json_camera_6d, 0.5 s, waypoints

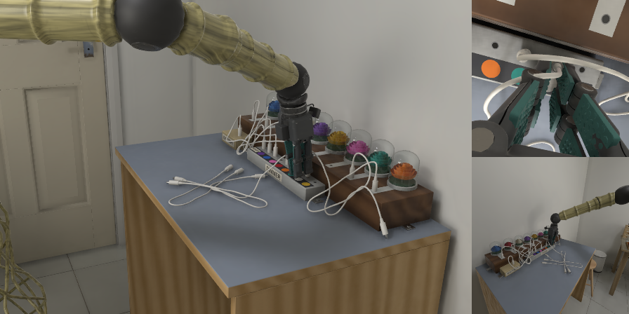R 163 27 1423, 15 90 41, 42 32 -85, 11. Base. Camera 591, 1 -94 -35
{"arm": {"position": [0.163, 0.027, 1.423], "rotation": [0.895, -0.300, 0.331, 0.421, 0.320, -0.848], "gripper": 0.011}, "base": [0.000, 0.000, 0.000]}

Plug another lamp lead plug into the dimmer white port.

{"arm": {"position": [0.164, 0.042, 1.428], "rotation": [0.893, -0.304, 0.333, 0.425, 0.324, -0.845], "gripper": 0.000}, "base": [0.000, 0.000, 0.000]}
